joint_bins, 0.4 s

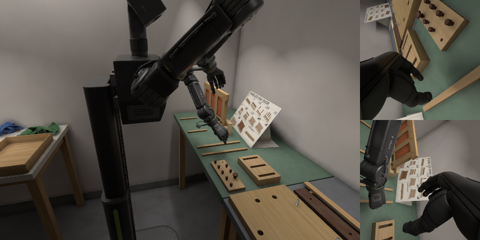R joints 137 19 -113 131 70 -49 69, 394 44 425, 28 -11 -95, 60 79 9, 63, tips 13 2 104, 18 77 105, 3 77 105, -11 77 102, -23 78 90. L joints 84 38 -132 105 1 -25 45, 494 113 93, 49 15 -86, -20 98 6, 15, tips 13 -20 105, 13 -58 105, 6 -36 62, -8 -34 55, -18 -33 50. Torso joints 926. Base. Camera 32 -768 640, 21 90 -39, 97 -23 0

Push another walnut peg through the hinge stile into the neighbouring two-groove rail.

128 128 128 128 128 128 128 200 128 128 128 128 128 128 128 128 128 128 128 128 128 128 128 132 93 132 116 191 137 148 45 128 128 128 128 128 128 128 128 128 128 128 128 128 128 128 128 128 128 128
